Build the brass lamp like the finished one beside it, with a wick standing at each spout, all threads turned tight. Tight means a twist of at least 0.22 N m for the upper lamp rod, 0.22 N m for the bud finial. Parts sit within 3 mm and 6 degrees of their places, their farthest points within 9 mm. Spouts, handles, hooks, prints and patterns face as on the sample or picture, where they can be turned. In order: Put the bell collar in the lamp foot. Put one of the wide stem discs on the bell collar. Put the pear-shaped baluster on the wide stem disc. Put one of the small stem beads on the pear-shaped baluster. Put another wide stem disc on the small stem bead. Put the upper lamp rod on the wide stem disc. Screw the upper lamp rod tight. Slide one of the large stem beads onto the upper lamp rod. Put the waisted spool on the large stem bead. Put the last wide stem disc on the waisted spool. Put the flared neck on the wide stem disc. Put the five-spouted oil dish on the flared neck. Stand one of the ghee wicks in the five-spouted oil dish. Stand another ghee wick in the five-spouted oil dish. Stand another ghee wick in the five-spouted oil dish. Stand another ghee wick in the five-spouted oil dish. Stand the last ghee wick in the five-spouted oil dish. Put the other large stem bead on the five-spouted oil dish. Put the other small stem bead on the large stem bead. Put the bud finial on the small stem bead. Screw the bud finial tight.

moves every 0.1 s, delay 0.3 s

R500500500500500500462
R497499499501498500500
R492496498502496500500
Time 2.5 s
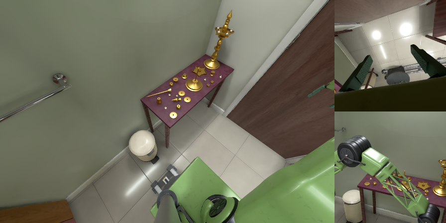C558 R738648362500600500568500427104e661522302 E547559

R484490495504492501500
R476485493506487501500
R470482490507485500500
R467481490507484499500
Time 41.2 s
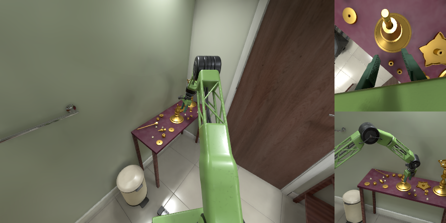C535 R541675497478597493473501596055e550542411 E491535

R513518500502499494500
R507508499502499497500
R502503499
hold
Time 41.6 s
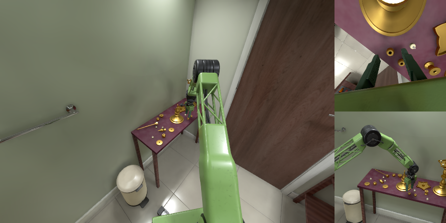C535 R554689497497600499471500596055e551547414 E491535

hold
hold
hold
R500506500499500500482
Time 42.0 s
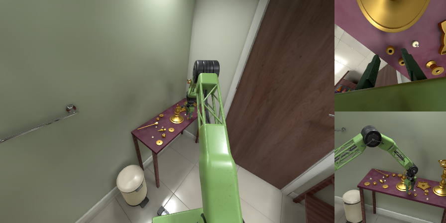C535 R555692497500600501470499596055e551548414 E491535

R500512500
R500518501
R500519501
R500517500
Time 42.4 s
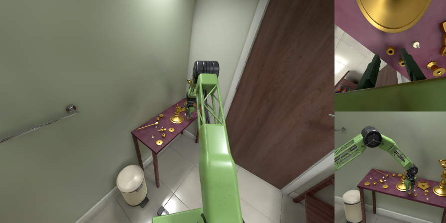C535 R555693497500600500470500596049e551548415 E491535

R500512500
R500505500
hold
hold
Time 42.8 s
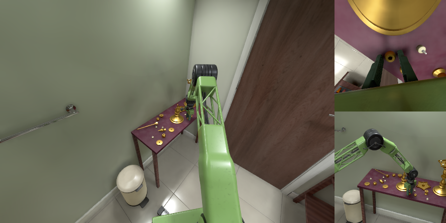C535 R555701497500600499470500596037e551554418 E491535

hold
R500500500500500500463
hold
hold
hold
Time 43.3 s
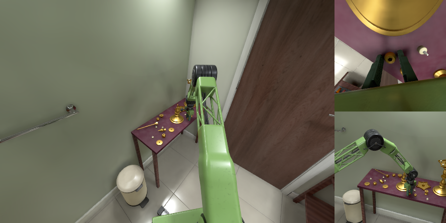C535 R555702497500600500470500596037e551554418 E491535

hold
hold
hold
hold
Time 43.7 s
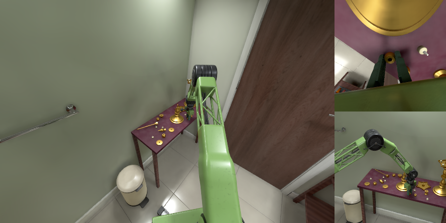C535 R555702497500600500470500596025e551555418 E491535

R500492500
R499482500
R496469500
R492461500500501500500
R487454500
R483452500500501500500
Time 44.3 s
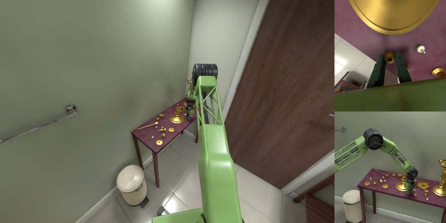C535 R555698497500600500470500596025e551552417 E491535

R480452500
R478453500500501500500
R475456500
R471458500500500500500
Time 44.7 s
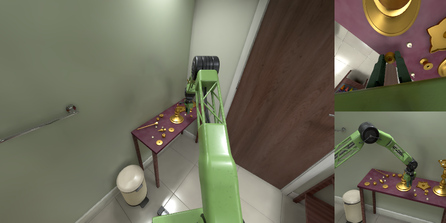C535 R550679497500600500472500596025e547540410 E491535

R469463500500499500500
R468469500500499500500
R471479501500499500500
R477488500500499500500
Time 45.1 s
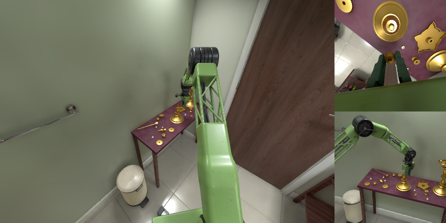C535 R539659497500600500472500596025e540530402 E491535

R486500500
R494507500
R498507500
hold
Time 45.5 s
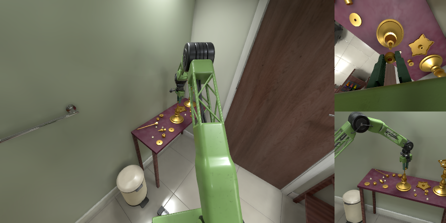C535 R527649497501600501471500596025e533526398 E491535

hold
hold
R500501500
R500503500
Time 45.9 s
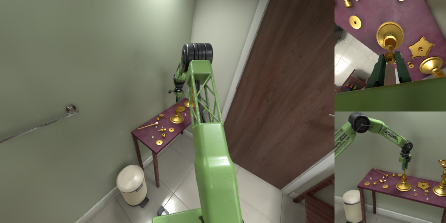C535 R525651497500600500471500596025e532527399 E491535

R500505500
R500505500
R500504500
R500504500
R500504500
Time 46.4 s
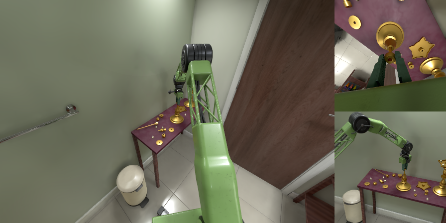C535 R525653497500600500471500596025e532527400 E491535

R500505500
R500504500
hold
hold
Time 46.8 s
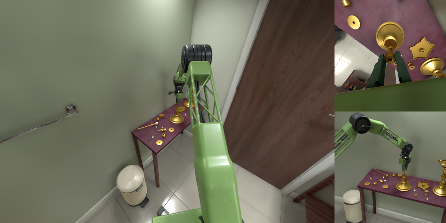C535 R525655497500600500471500596025e532528400 E491535

R500506500
R500512500
R500515501
R500514500
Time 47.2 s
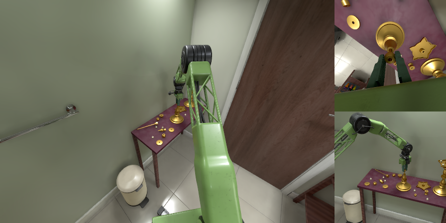C535 R525656497500600501471500596025e532529401 E491535

R500511500
R500508500
R500504500
hold
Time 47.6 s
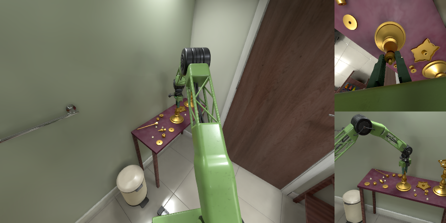C535 R525662497500600500471500596025e532532403 E491535

hold
R500500500500499500539
hold
hold
hold
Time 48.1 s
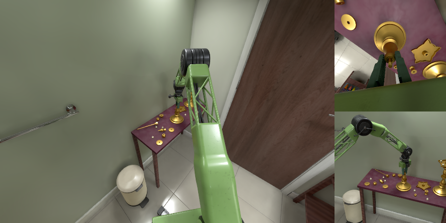C535 R525664497500600500471500596025e532533404 E491535

hold
hold
R500496500
R500490499
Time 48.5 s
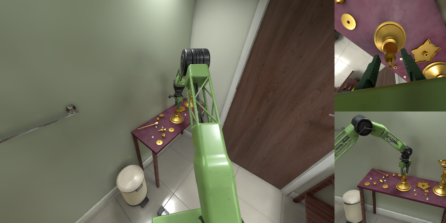C535 R525664497500600500470500595060e532533404 E491535

R497487497
R492490494
R486500488
R480513481500499500500
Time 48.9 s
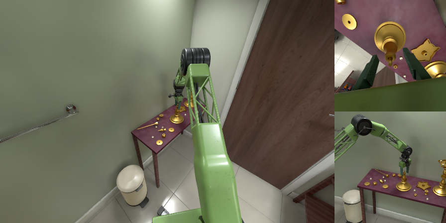C535 R525662497500600500470500595064e532532403 E491535

R477523475500498500500
R478528470
R480529465
R484530463
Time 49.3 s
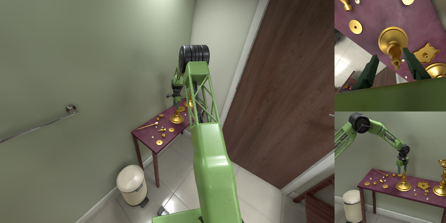C535 R519662492500600501469499595064e528528400 E491535

R489530461
R494530460
R497527462500501500500
R500523466
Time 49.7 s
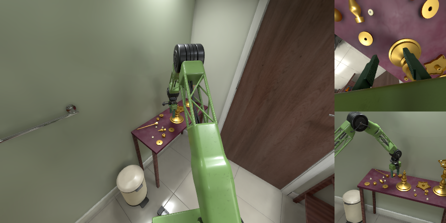C535 R510675477500600501468499595064e522527398 E491535

R501518473499501500500
R502513481
R501508489
hold
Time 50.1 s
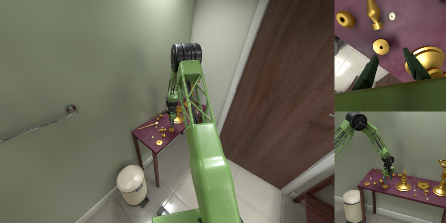C535 R509687461501600501469499595064e519527397 E491535

hold
hold
hold
R500505500
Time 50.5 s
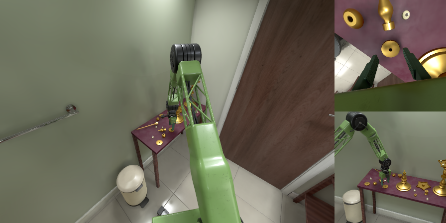C535 R509691455500600500470500595064e519527398 E491535

R500511500
R500518500
R500520500
R500518500
R500511500
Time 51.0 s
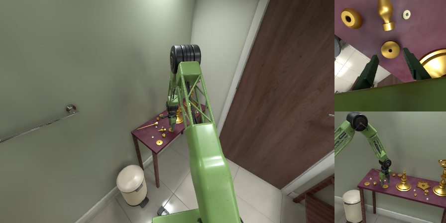C535 R509693455500600500470500595064e519529399 E491535

R500505500
hold
hold
hold
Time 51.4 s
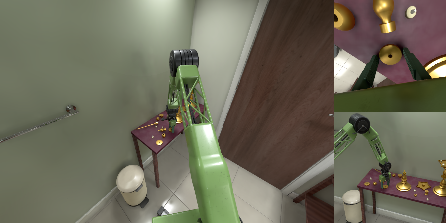C535 R509700455500600500470500595064e518534403 E491535

R500500500499501500460
R500500500499501500460
R500500500500500500460
R500500500501500500490
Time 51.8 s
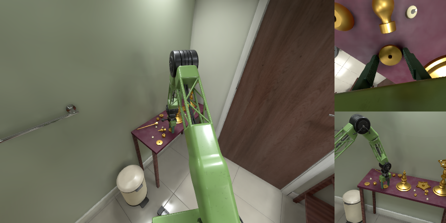C535 R509700455500600500470500595063e518534403 E491535

R500500500500500500490
R500500500500500500490
hold
hold
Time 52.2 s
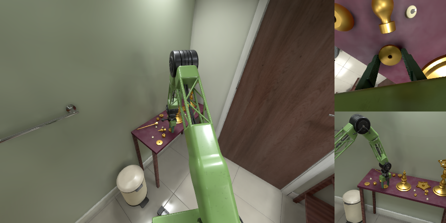C535 R509700455500600500471500596055e518534403 E491535

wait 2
R500493501
R501483503
R504471509
R507462517
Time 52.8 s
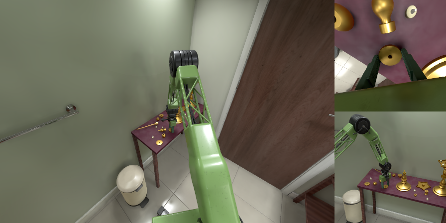C535 R509700455500600500471500596055e518534403 E491535

R509458523
R510458528
R511459530
R511459530501500500500
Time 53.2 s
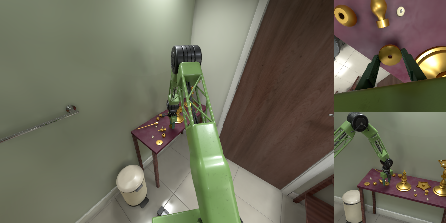C535 R511689459500600500470500596055e520528399 E491535

R511458530
R511459530
R512461531
R511462531
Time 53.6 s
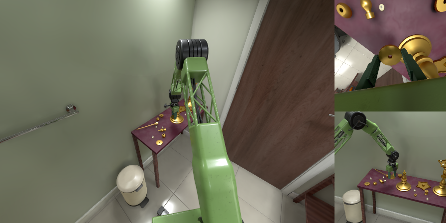C535 R515671472500600500470500596055e525522394 E491535

R511466530
R511474528
R509488524
R506500518500500500500
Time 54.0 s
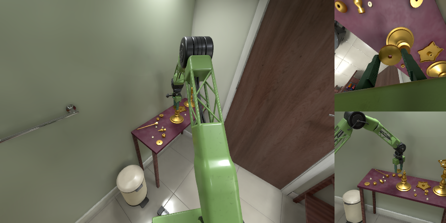C535 R520653486500600500470500596055e529520393 E491535

R504509511
R502511505
R500508502500500500500
hold
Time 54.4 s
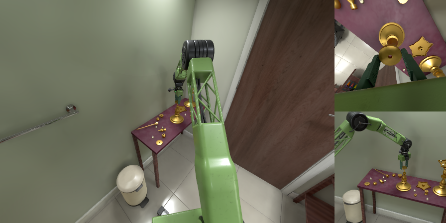C535 R524647496500600500471500596055e532524397 E491535

hold
hold
R500500500
R500502500
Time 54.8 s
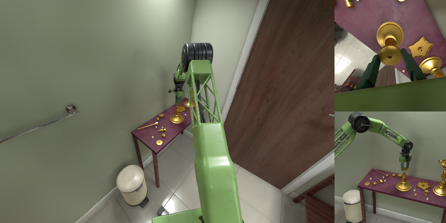C535 R525650497500600500470500596055e532527399 E491535

R500504500
R500505500
R500504500
R500504500
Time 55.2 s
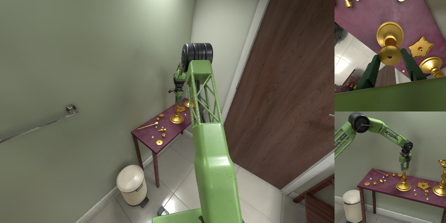C535 R525651497500600500470500596055e532527399 E491535

R500504499
R500504499
R500503500
R500502500
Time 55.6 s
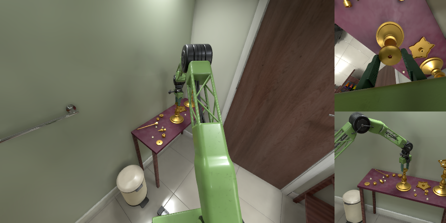C535 R525653498500600500470500596055e532528400 E491535

hold
hold
R500504500
R500508500
